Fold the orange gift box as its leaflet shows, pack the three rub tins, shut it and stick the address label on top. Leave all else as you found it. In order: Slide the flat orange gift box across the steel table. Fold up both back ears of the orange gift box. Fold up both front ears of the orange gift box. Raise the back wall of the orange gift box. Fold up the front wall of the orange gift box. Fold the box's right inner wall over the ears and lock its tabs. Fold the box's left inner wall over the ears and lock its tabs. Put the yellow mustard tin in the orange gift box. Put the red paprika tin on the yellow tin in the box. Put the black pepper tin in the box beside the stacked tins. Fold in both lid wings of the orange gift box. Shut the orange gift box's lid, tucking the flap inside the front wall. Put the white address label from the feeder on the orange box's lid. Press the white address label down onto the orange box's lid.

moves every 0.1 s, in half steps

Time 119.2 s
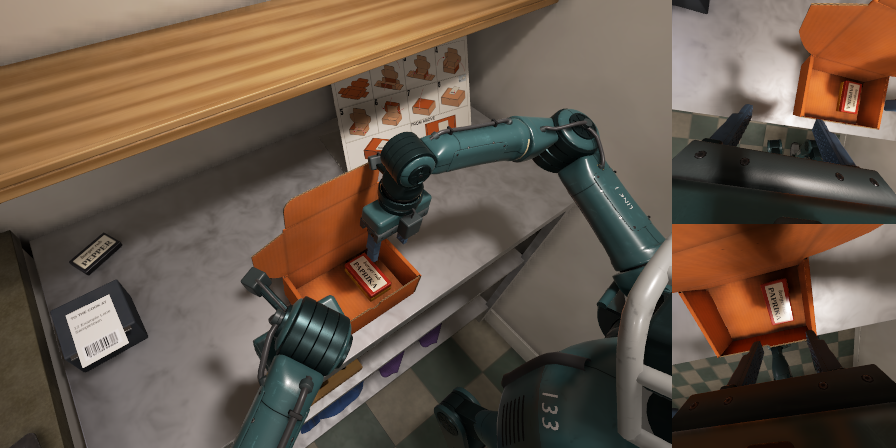C552 R531650353500600499582500557060e600607379 L491644310485590540584491553084e473615221

hold
hold
B499502496
B498506490
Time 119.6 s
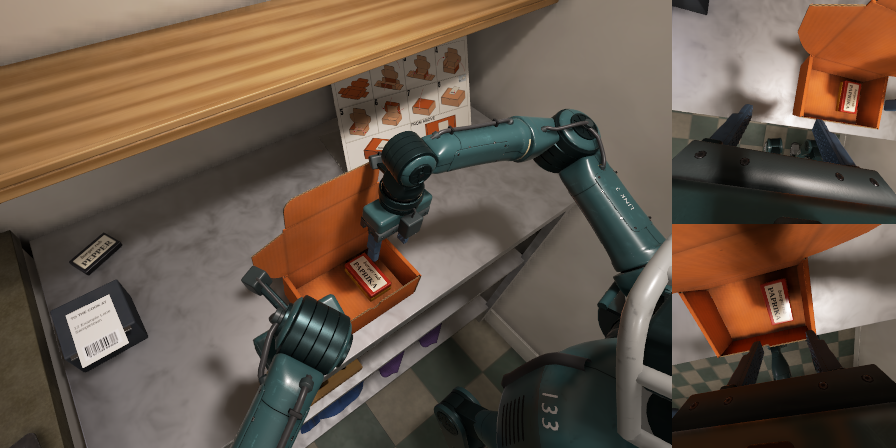C552 R531650353500600499583500556060e601607379 L491644311485590540585491552084e473615221

B497510484
B496514478
B495518471
B494522465
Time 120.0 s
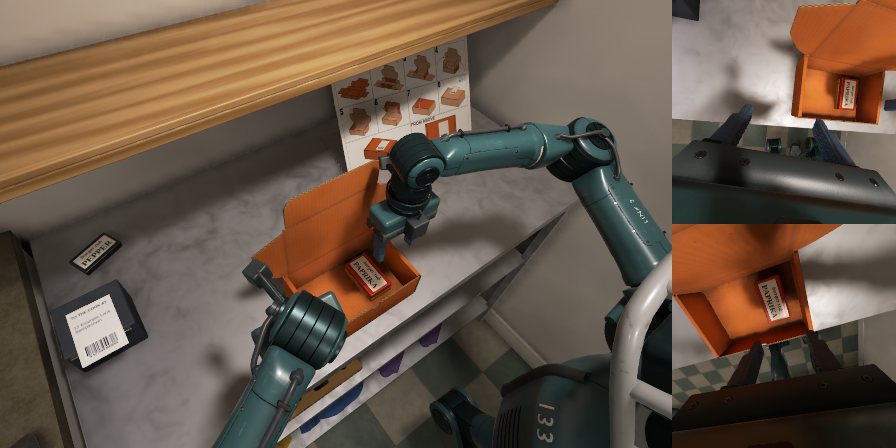C552 R534650352500600499586500550060e605607373 L491644313488590541588491546084e467615224

B494524460
B493527455
B492531450
B491533447
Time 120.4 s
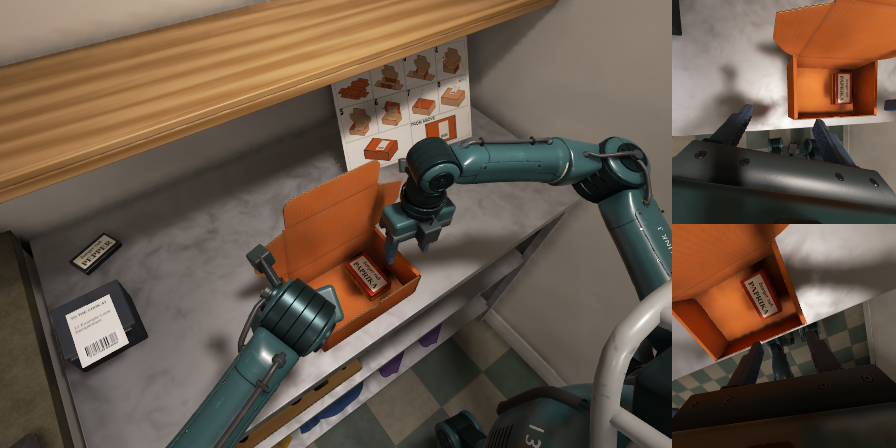C552 R539650350500600499592501540060e612607362 L491644316493590542593491535084e456615232

B491535444
B491537440
B491538438
B490539437
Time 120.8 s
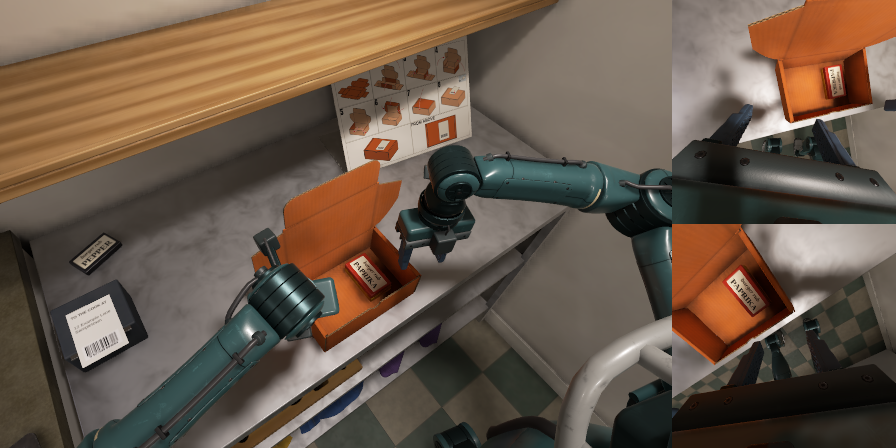C552 R546650345500600500598500520060e619607345 L492644322501590543598491516084e443615245

B490539436
B490539436
B491540435
B491539437
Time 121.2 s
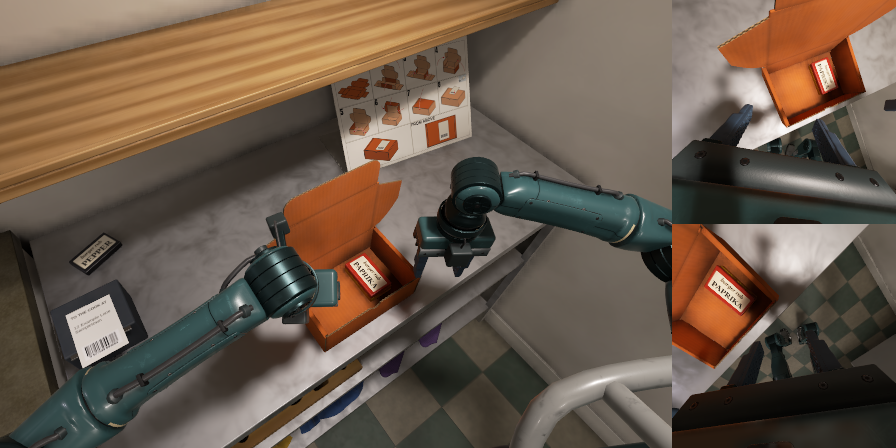C552 R552650340500600500600500501060e624607325 L495644327510590542600491497084e431615261

B491537440
B491536442
B491534444
B491532448
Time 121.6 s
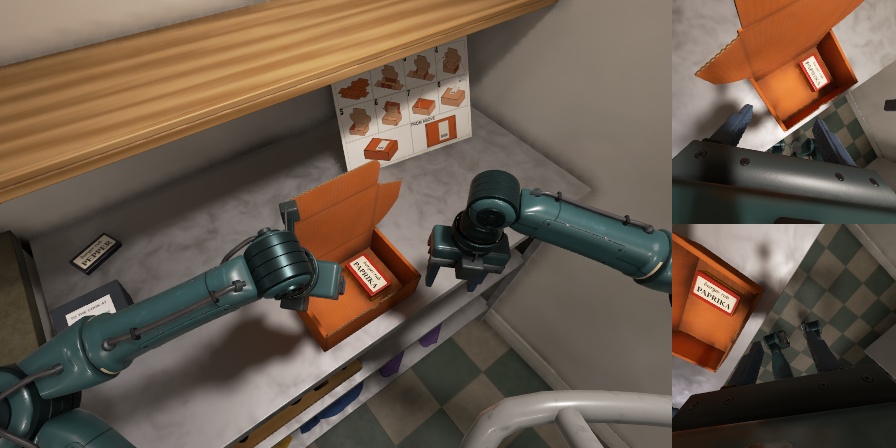C552 R556650334500600500599500484060e625607307 L498644331517590540598491480084e424615277

B492529452
B493526457
B494523463
B495520468
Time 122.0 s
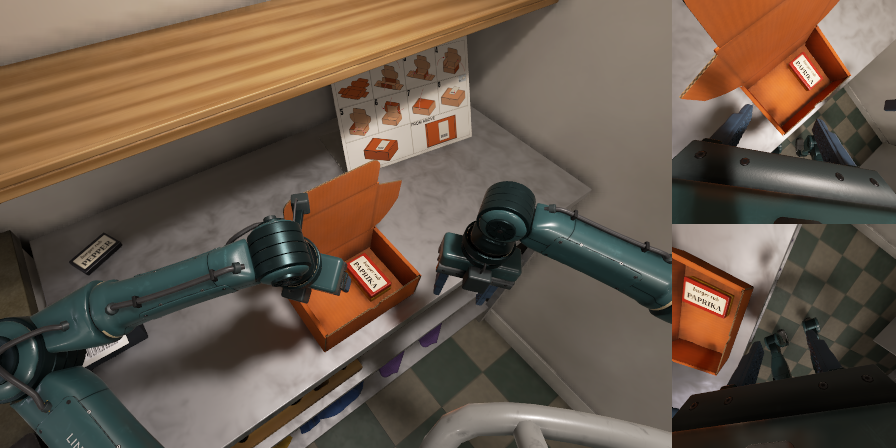C552 R559650329499600500596500472060e623607293 L500644333521590537594491468084e420615290

B496516474
B496512481
B497508487
B499504493
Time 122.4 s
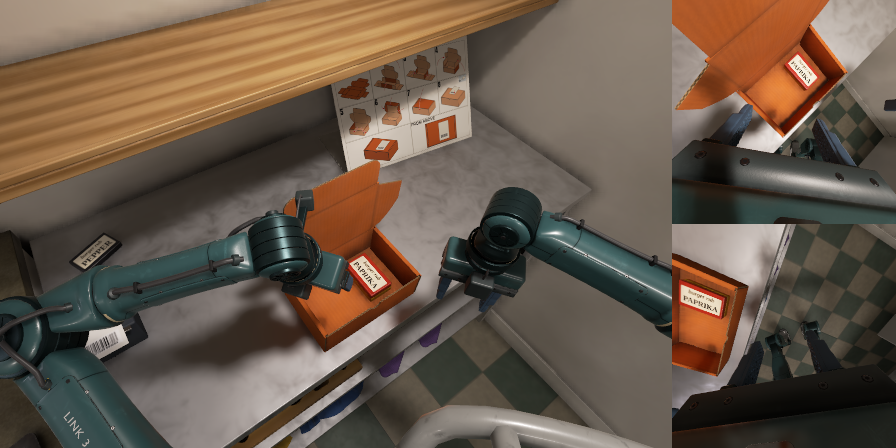C552 R559650327500600500594500467060e621607286 L501644334523590536592491463084e419615296

hold
hold
hold
L497500498
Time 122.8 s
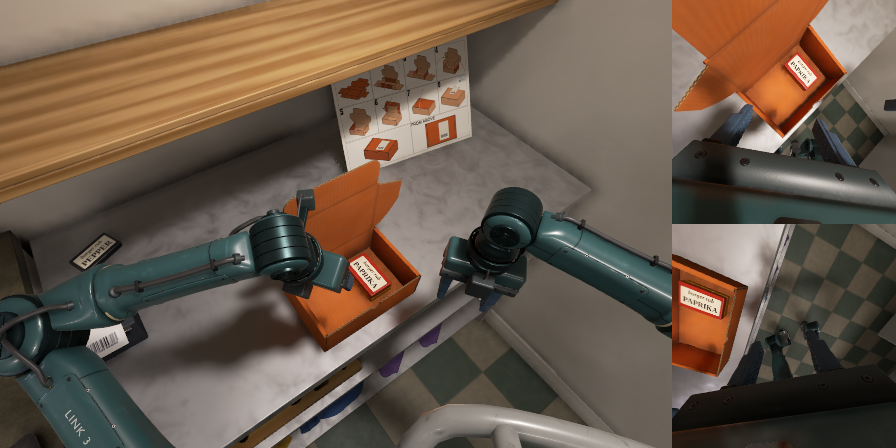C552 R559650327500600500594500467060e622607286 L501644334523590536592491463084e419615296

L484502491497492501500
L465506483492484502500
L437510468483474503500
L416512456478464504500
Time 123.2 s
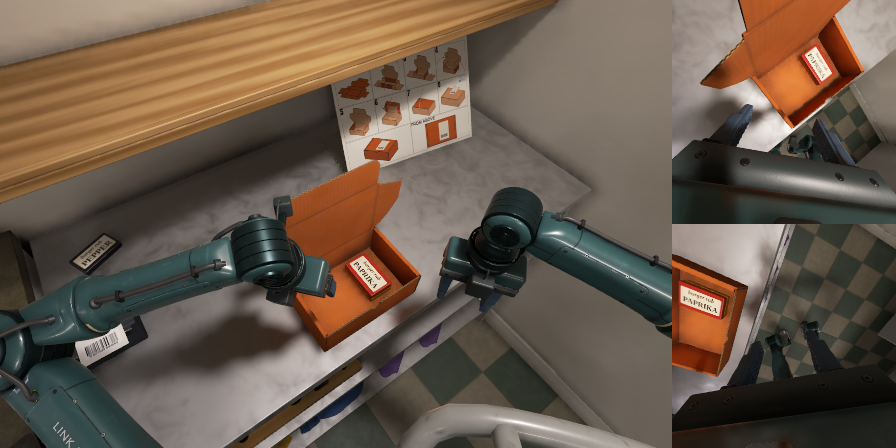C552 R560650327499600500594500467060e621607286 L494645331519593533596490474084e415616292

L404514453477460506500
L402516459478462507500
L404518484483470510500
L406522510488480514500
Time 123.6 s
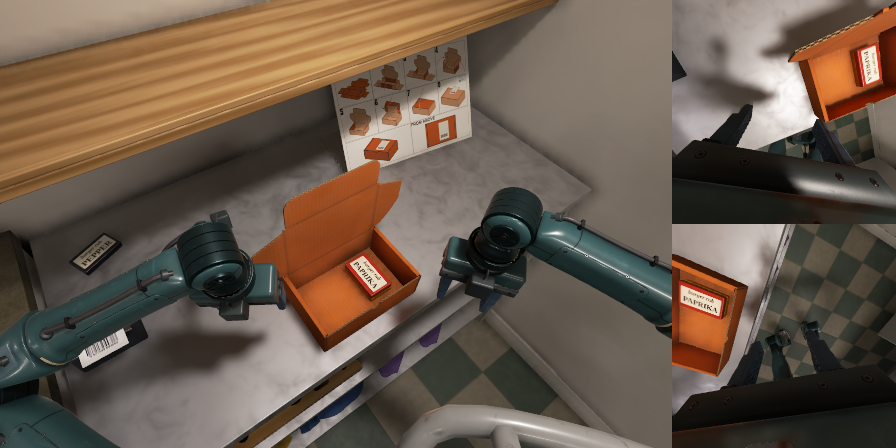C552 R559650327499600500594500467060e621607286 L474648323507597522600492502084e406622281

L406526534494492520500
L407526550497498522500
L407526557501502523500
L409526558501502523500
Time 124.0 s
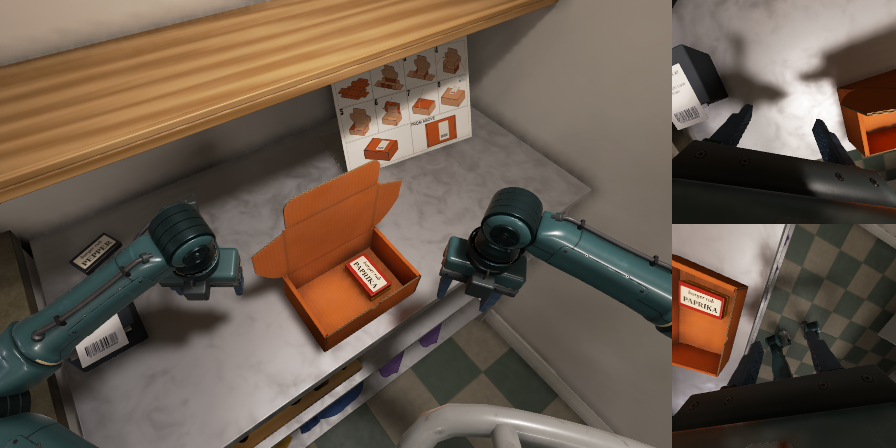C552 R559650327499600500594500467060e621607286 L451655334491598520600509505084e404626277

L409526558501502523500
L410526559501502523500
L409526558501504523500
L409526558501504523500e503498502
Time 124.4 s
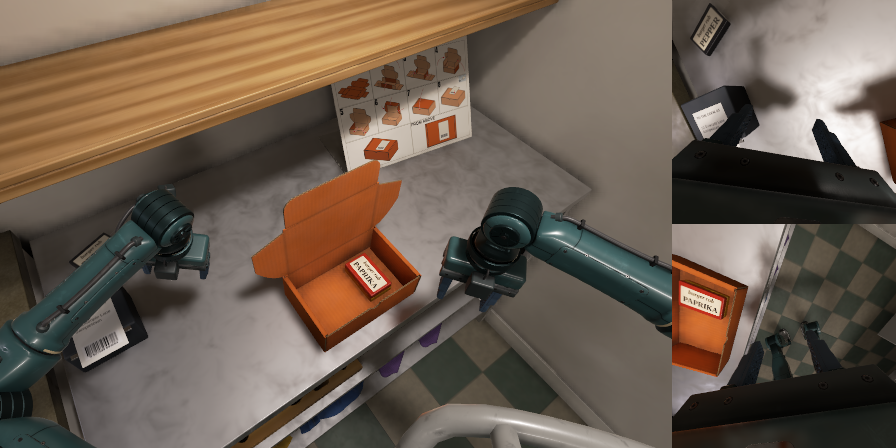C552 R559650327500600500594500467060e621607286 L432660346476595520597524503084e403628276

L407526560503502524500
L409524561503502524500
L410526559502504521500
L409526558503506517500
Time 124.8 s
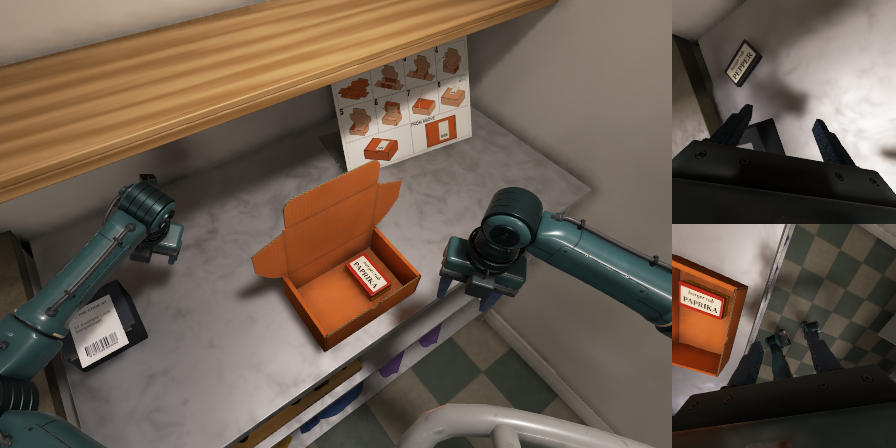C552 R559650327500600500594500467060e621607286 L412666359462590521592539502084e404627278

L408526553505510506500
L412528546510516492504
L411528541516522477500
L412528536518528464505
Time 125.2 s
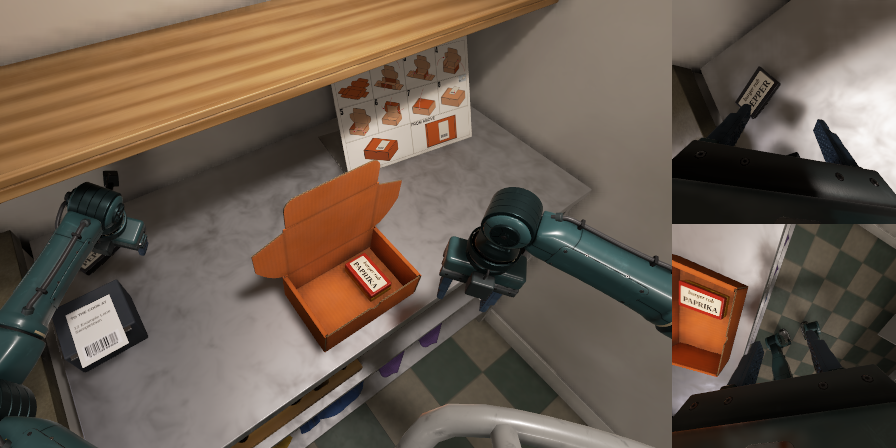C552 R559650327499600500594500467060e621607286 L396671367470591530594533495088e404629277

L417526532517530461500
L421524530518528464500
L437516524518522471500
L456510518514514480500
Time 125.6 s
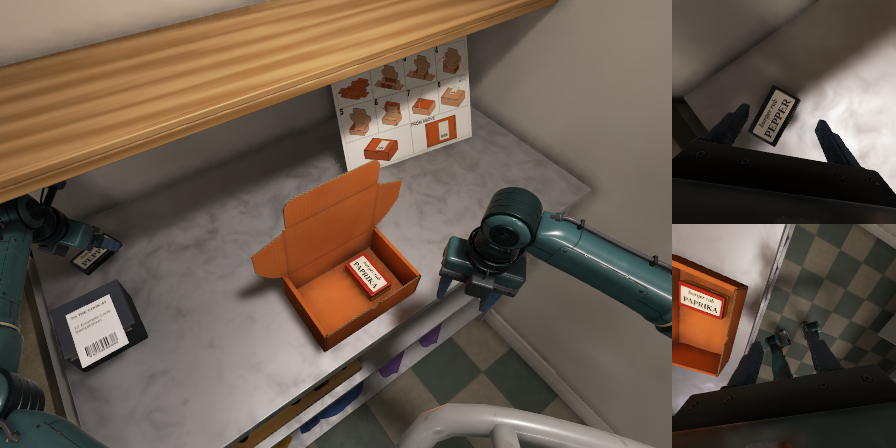C552 R559650327500600500594500467060e621607286 L378677373504590544597507478093e404631279

L478504511507508490500
hold
hold
hold
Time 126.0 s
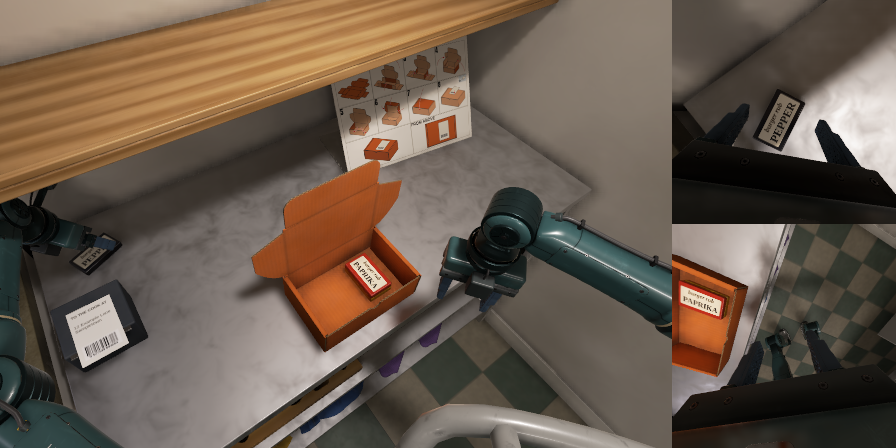C552 R559650327500600500594500467060e621607286 L376677374507589546597505476093e406631282

L497510501
L494524501502500501491
Re500500500 L494538501e501502503
L494546501500498500483
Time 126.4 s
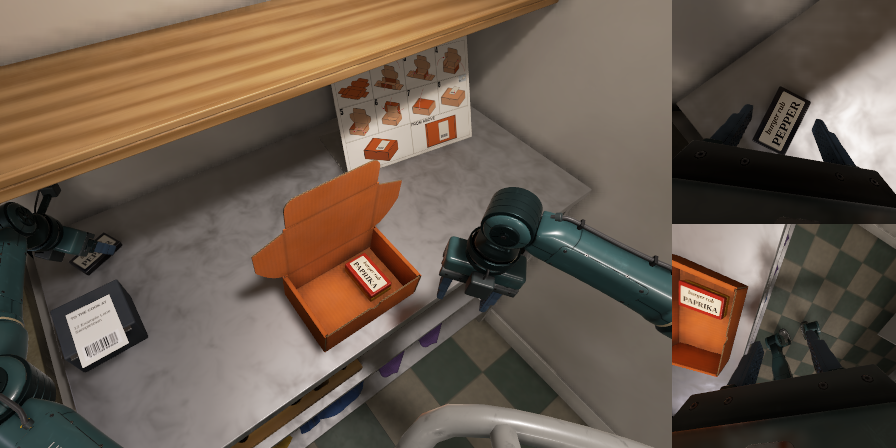C552 R559650327500600500594500467060e621607286 L375683374506588546597506476079e406631282

L496538502
L498528499500500500480
L498514499
hold
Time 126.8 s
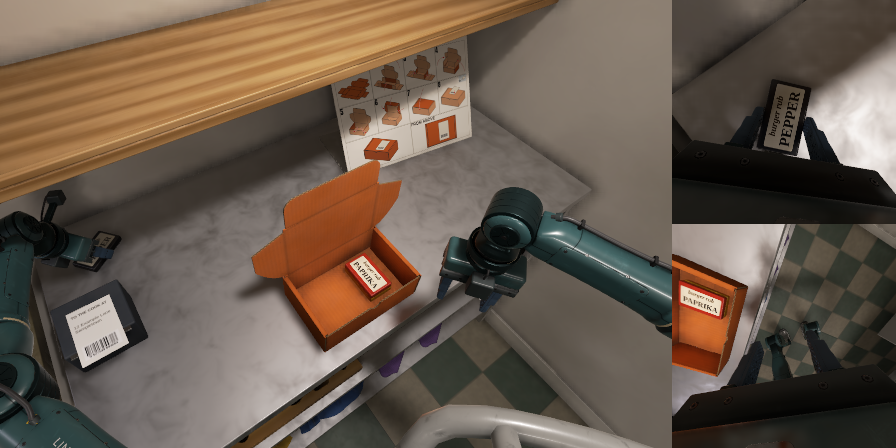C552 R559650327500600500594500467060e621607286 L375688374506588547597506476056e407633283

hold
L500504500500500500490
L500504500500500500490
L500502500500500500490
hold
L500498500
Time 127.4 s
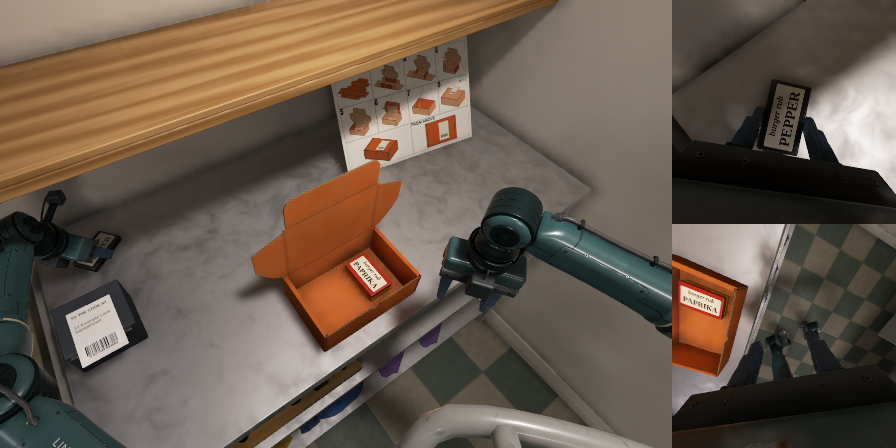C552 R559650327500600500594500467060e621607286 L375688374506588547597506476055e407633283

L500484500
L503466499
L515450496498496506500
L530444492494490513500
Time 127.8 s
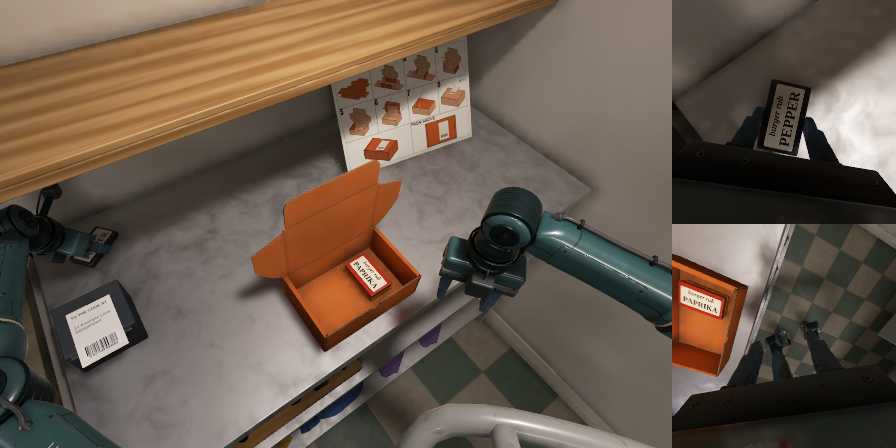C552 R559650327500600500594500467060e621607286 L376681374504589546597507477055e405631280

L550452484488484524500
L569464477486478531500
L581470474485474536500
L587470470484472537500
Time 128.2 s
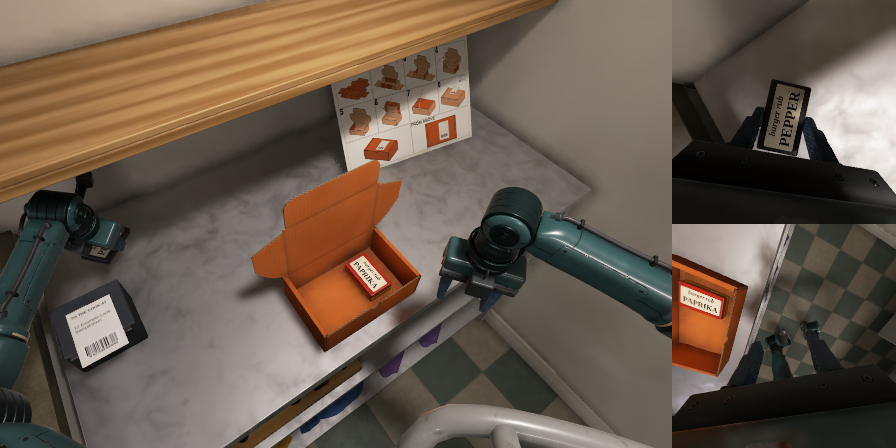C552 R559650327500600500594500467060e621607286 L390673369479591536596526490055e403630275

L592470466484474533500
L592472462487478523500
L593474453490484508500
L594474446494492491500
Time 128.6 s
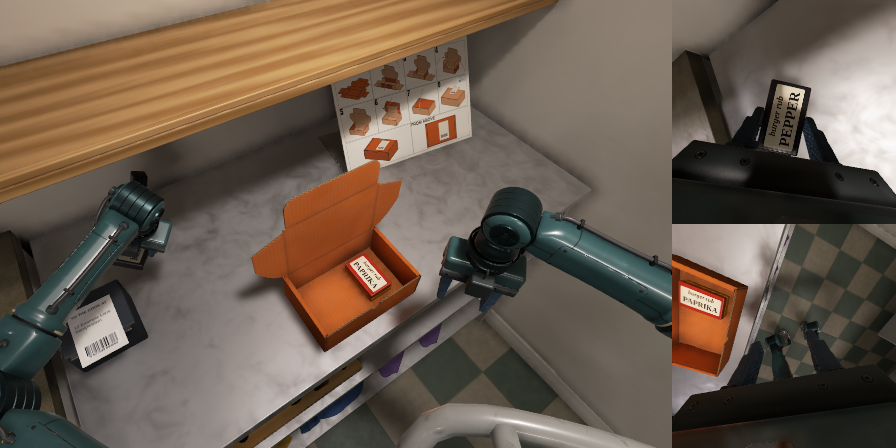C552 R559650327500600500594500467060e621607286 L409666361459588524591542503055e405628279

L593474443496496481500e496490488
L594476441497498476500
L595476440495498475500
L595476440494498477500
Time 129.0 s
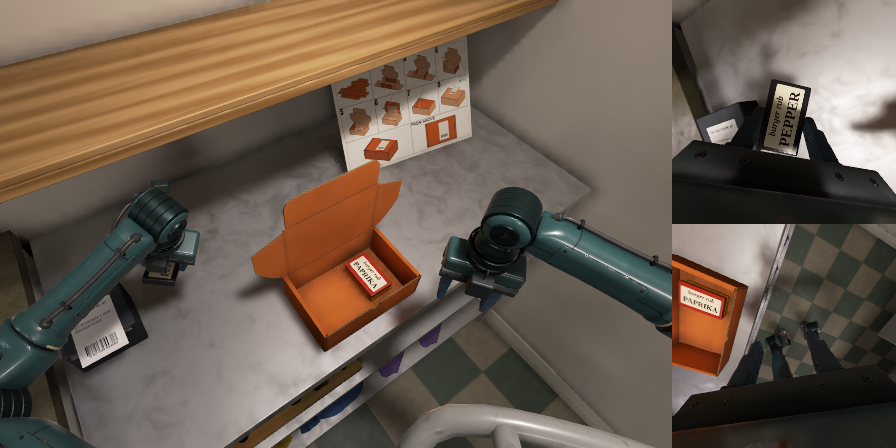C552 R559650327500600500594500467060e621607286 L429661349472593522596528504055e403627276

L594476441497498476500
L595476440497498476500
L597474438497500476500
L597474441497500476500
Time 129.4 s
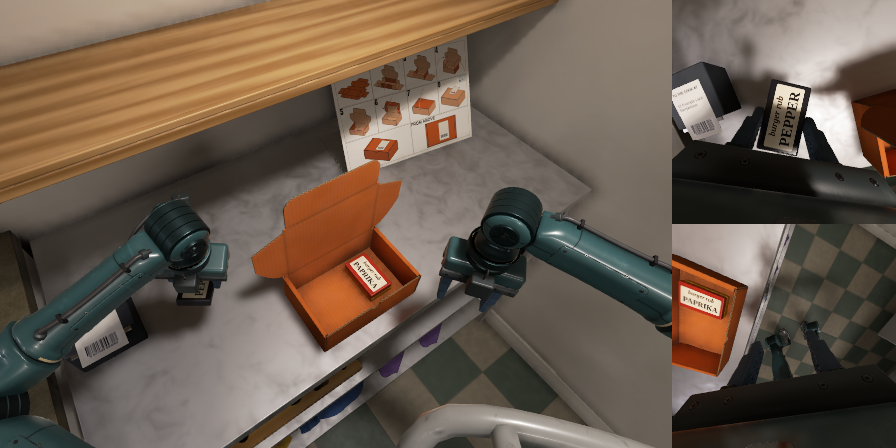C552 R559650327500600500594500467060e621607286 L449655336487597521599512506055e404626276

L596476442497498476500
L596476442497498476500e510478514
L594482458499494480500
L591492481500488486500
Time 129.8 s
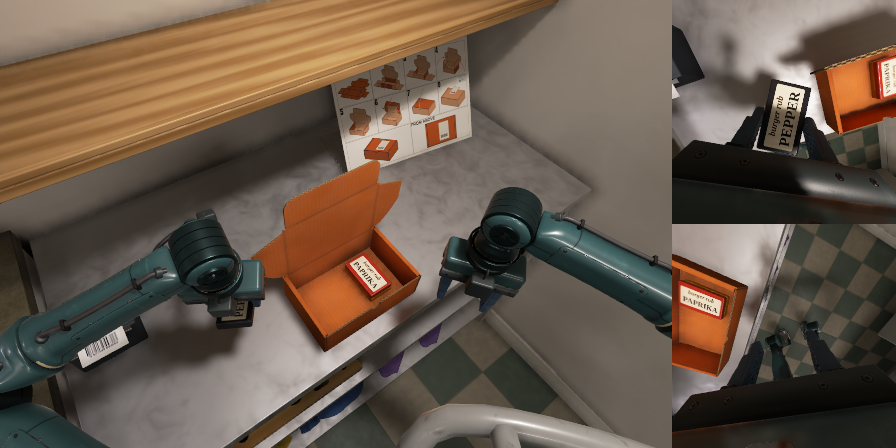C552 R559650327500600500594500467060e621607286 L466651325500598521600498507055e406622280

L589510513502478494500
L584526541504468501500
L581534559505462506500
L580536563507462507500
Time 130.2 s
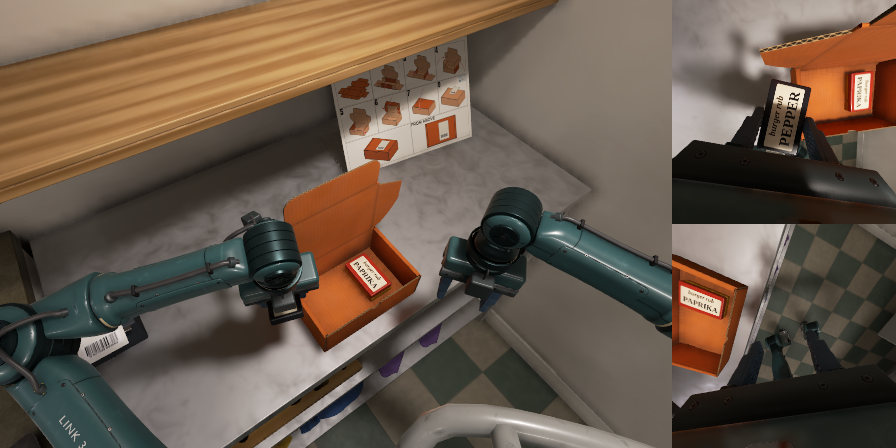C552 R559650327500600500594500467060e621607286 L487655331496597524595496530055e418616296

L578536564509462508500e595476578
L573534560507464507500
L561526549505470506500
L544520535505478503500
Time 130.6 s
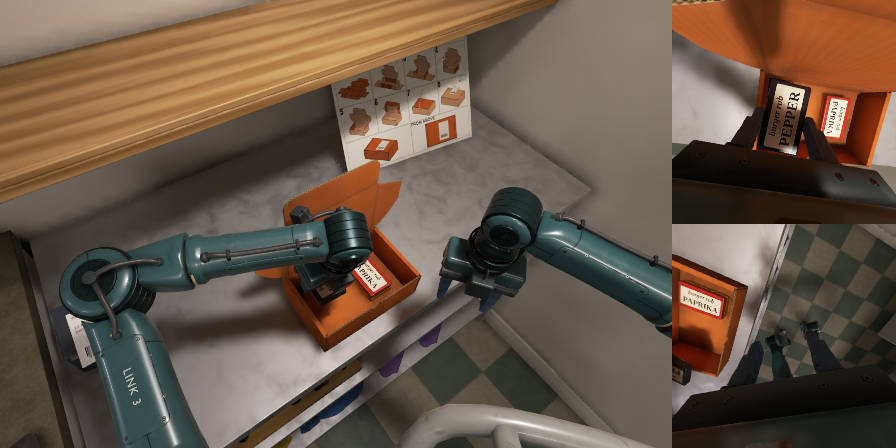C552 R559650327500600500594500467060e621607286 L502661343484595525585500553055e438612311

L522510518503488502500
hold
hold
R511514505507498500500 L500516500
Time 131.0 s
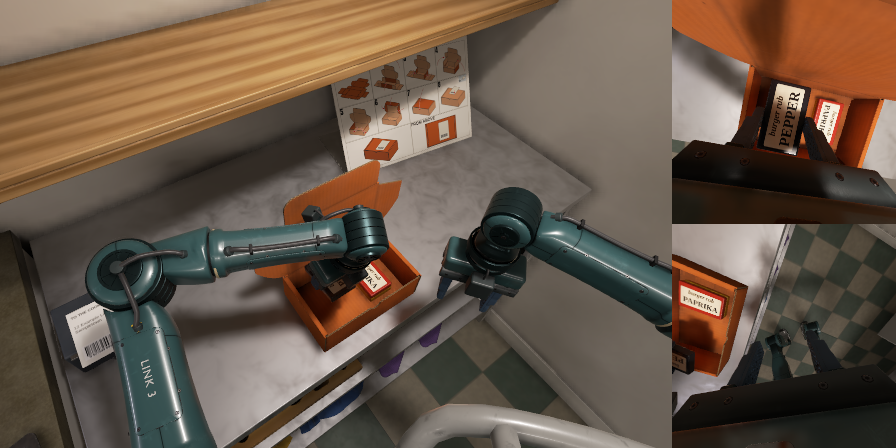C552 R559650327500600500594500467060e621607286 L505663346482595526582500558055e442612313

R525530513517496500500 L502536501500502500504
R542550520528492498500 L502564501
R551560525537492496500 L501580498
R541550521530492499500 L501580498e504530508
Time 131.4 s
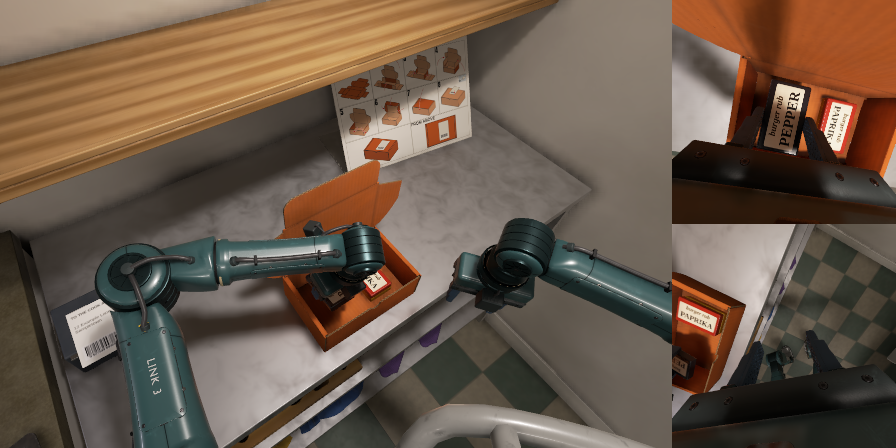C552 R567660331501598519596505472060e631611282 L505675346482595526582500557055e442618314

R527532514520494499500 L501568498
R511514505 L500550500
L500536500500502500510
R500500500 L500520500
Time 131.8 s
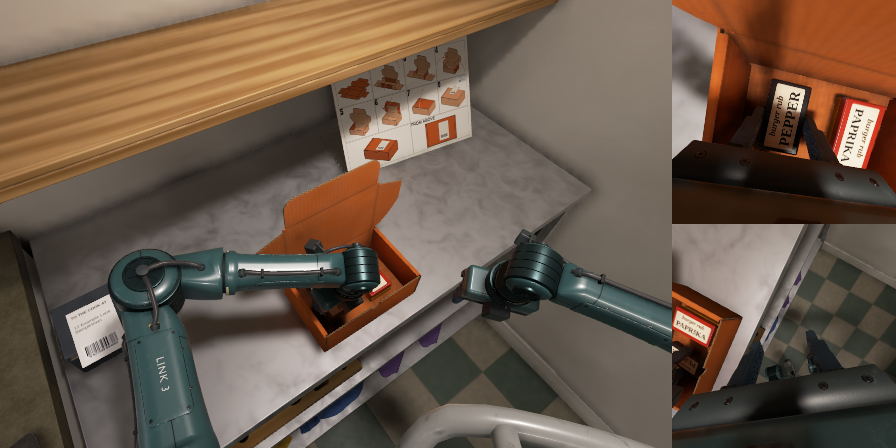C552 R571664333500596528597507475060e635614279 L505686346482595526582500557055e443623316

L500514500
L500504500
L500496500
L500484500
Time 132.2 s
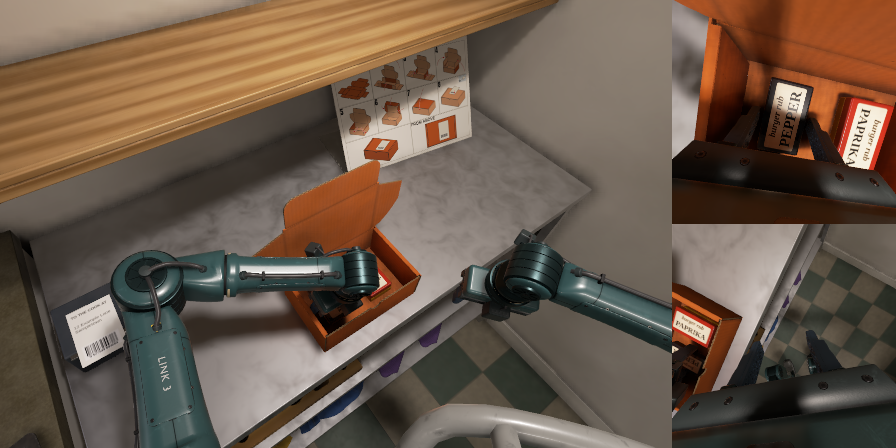C552 R571664333500596528597507475060e635614279 L505688346482595526583500556065e443623316

L500470500
L500444500
L500418500500502500500
L499402494501514498500e487452484
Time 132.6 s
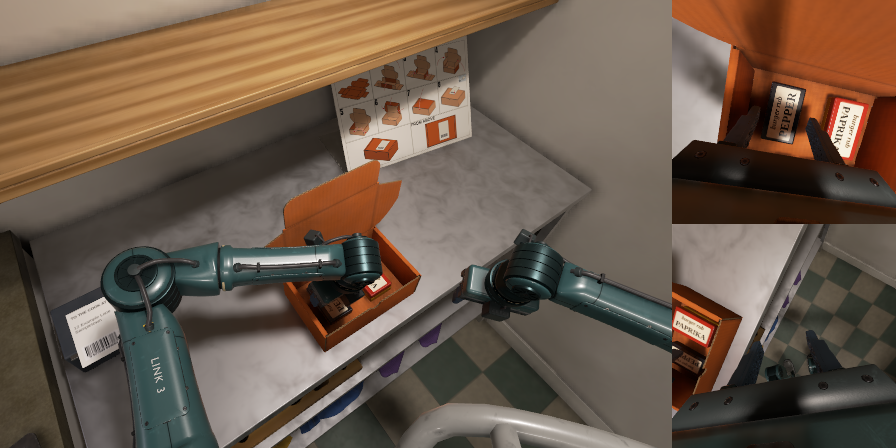C552 R571664333500596527597507475060e635614279 L505676346482595526583500556065e442619315

L497398491504530498500
L497398486508546496500
L497406483508556496500
L497426483508550496500
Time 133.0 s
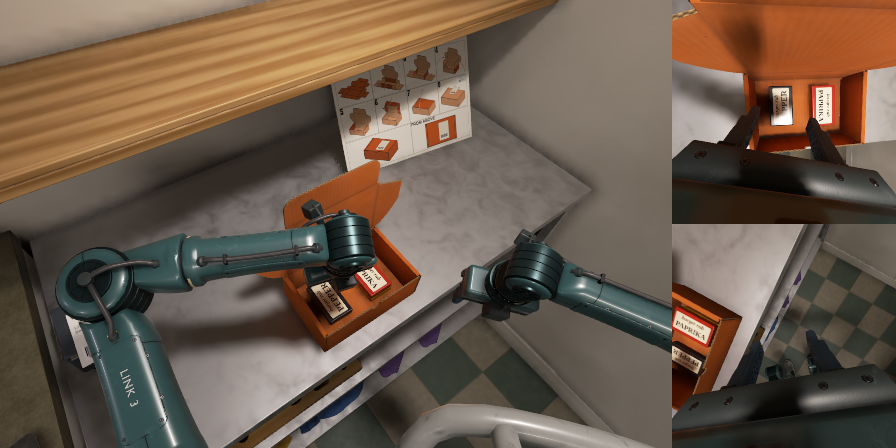C552 R571664333500596527597507475060e635614279 L505655343495594535596495528065e435611308

L498450489505536496500
L499476494501518498500
hold
hold
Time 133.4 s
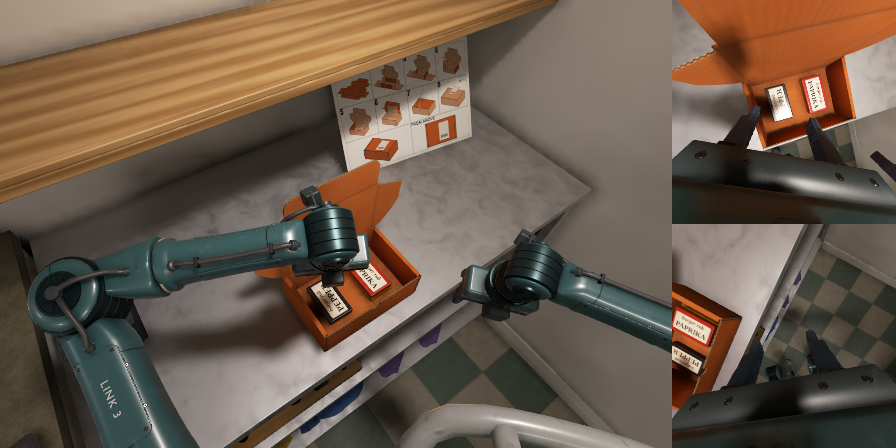C552 R571664333500596527597507475060e635614279 L504648341502593537599493511065e431610306

hold
R500496500 L500498500
R500486500e501482498 L500486500e501482498
R500472500e501466498 L500472500e501466498
R500458500e500458500 L500458500e500456500
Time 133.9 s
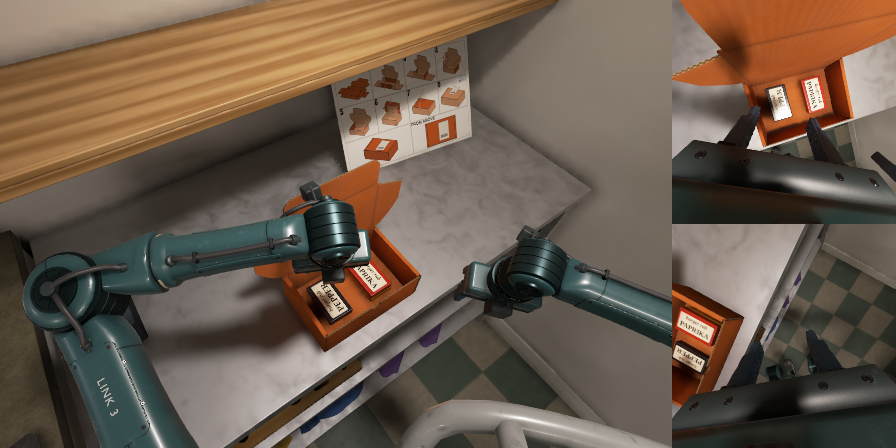C552 R571661333500596528597507475060e635610279 L504645341502593537599493511065e431607305

R500448500e500454500 L500448500e502452501
R500444500e498450499 L502444501e503450499
R500454500e498454499 L500454500e503456499
R500462500e500460500 L500460500e500460500
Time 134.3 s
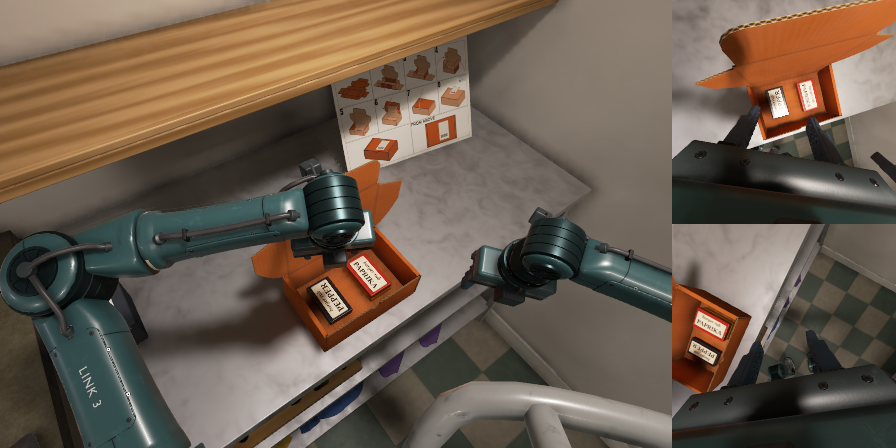C552 R571650333500596528597507475060e635600279 L505634341502593537599493511065e431597305

R500462500e500462500 L499462502e500460500
R500460500e500462500 L500462500e500460500
R500460500e500462500 L500460500e500462500
R500462500e500462500 L500462500e500462500
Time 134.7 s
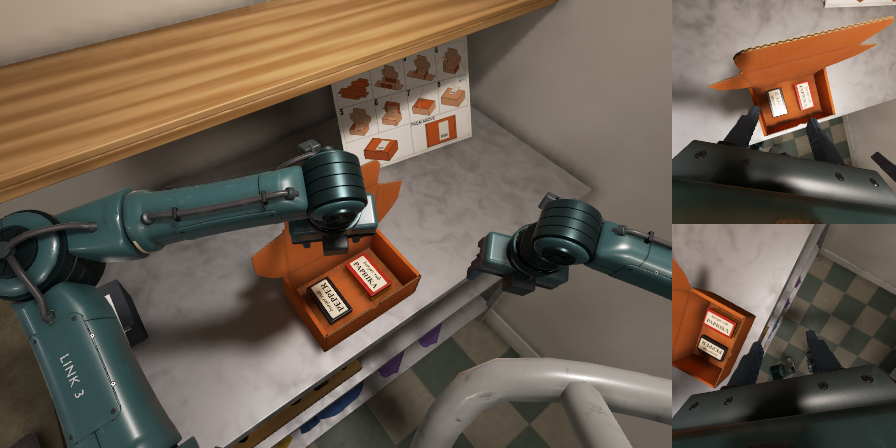C552 R571641333500596527597507475060e635592279 L504626341502593537599493511065e431588305

R500464500e500462500 L500464500e500462500
R500466500e500462500 L500466500e500464500
R500474500e502468501 L500474500e499468502
Re502482501 L500488500e499480502
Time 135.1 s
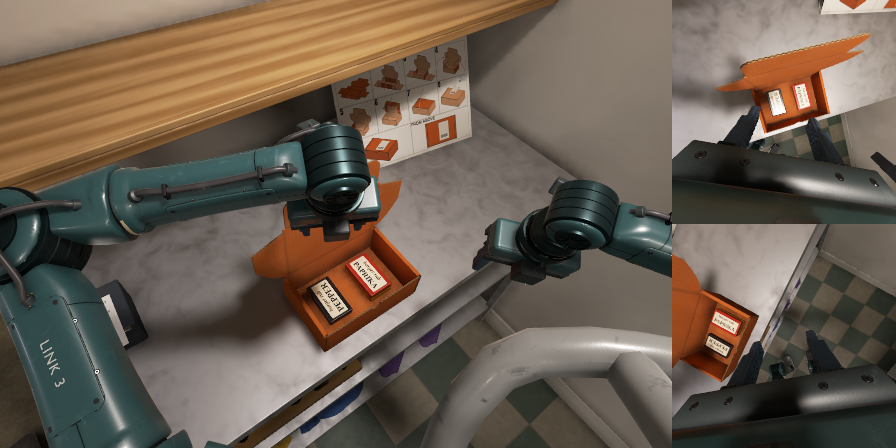C552 R571634333500596528597507475060e635584279 L504619341502593537599493511065e431580305

R500498500
hold
hold
hold
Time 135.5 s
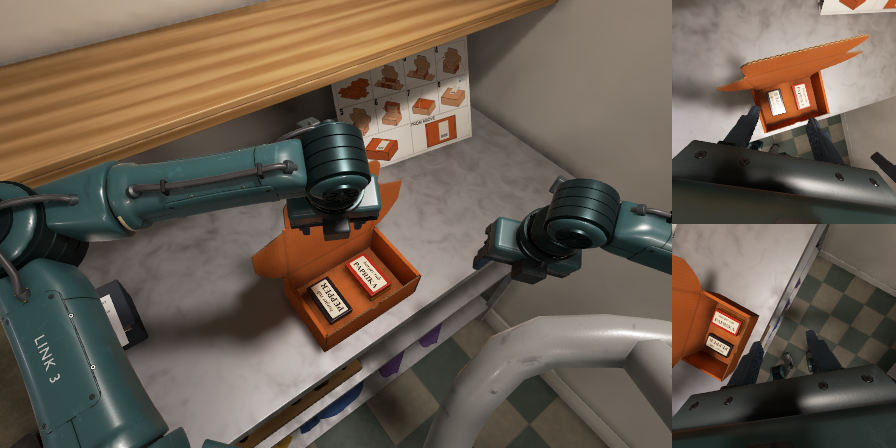C552 R571634333500596527597507475060e635583279 L505618341502593537599493511065e431580305

hold
B501498503
B501494509
B502490517
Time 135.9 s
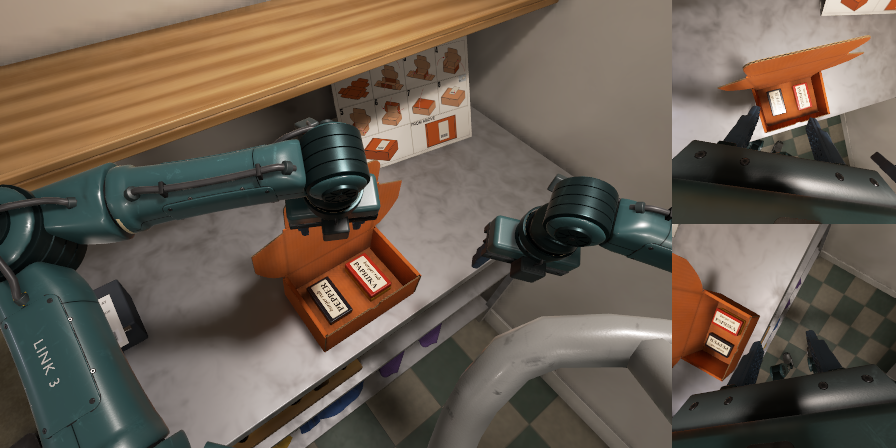C552 R570634334500596527597507477060e635583281 L504618341501593537599493513065e431580304

B503486525
B505482531
B506477537
B507474543
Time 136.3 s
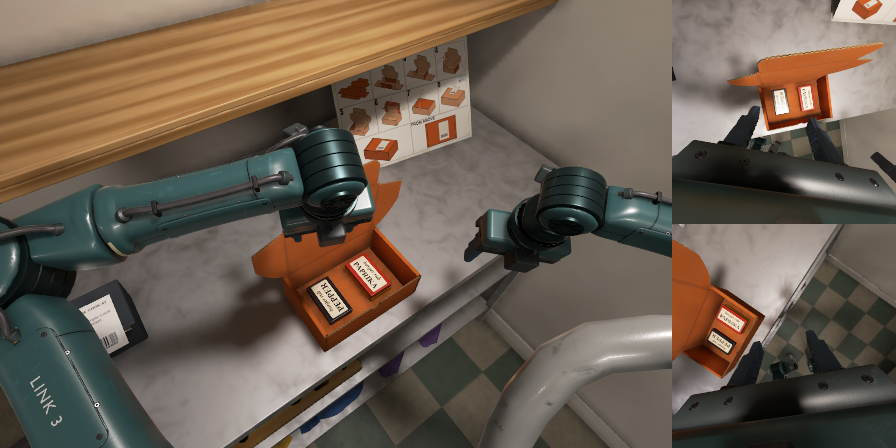C552 R568634337498596527599507485060e637583290 L501618339499593537598493521065e432580296

B507471549
B508469553
B509466558
B510465560
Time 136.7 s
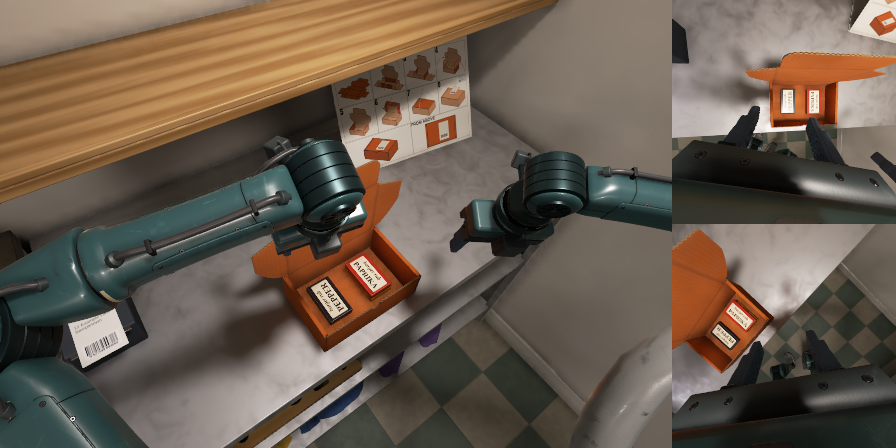C552 R563634343493596527600507500060e639583308 L497618334493593537593493536065e435580281

B510464563
B510463564
B511462565
B511462564
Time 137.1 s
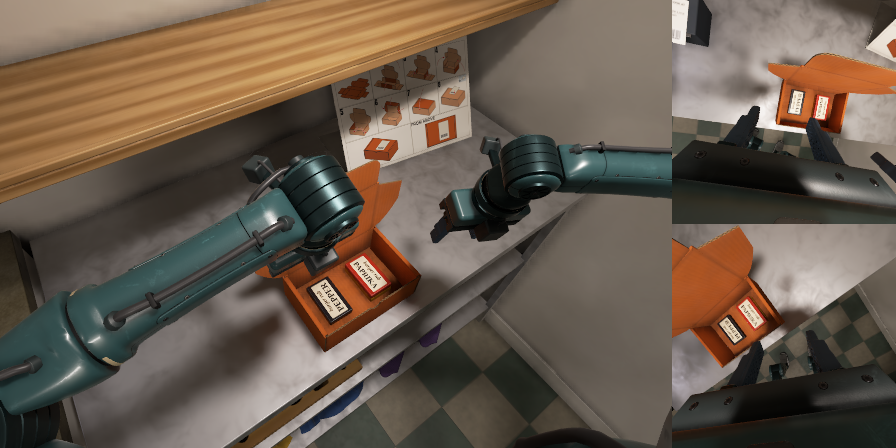C552 R555634350488596525597507522060e637583329 L492618327485593534583493555065e442580264

B510463563
B510464561
B509466559
B509468555
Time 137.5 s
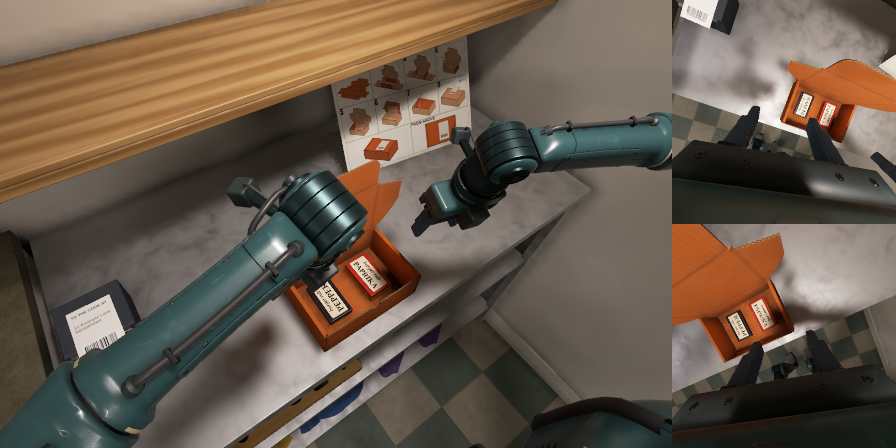C552 R547634354484596522592507539060e631583348 L489618320479593531572493569065e451580249

B508470551
B507473545
B506476540
B505480534
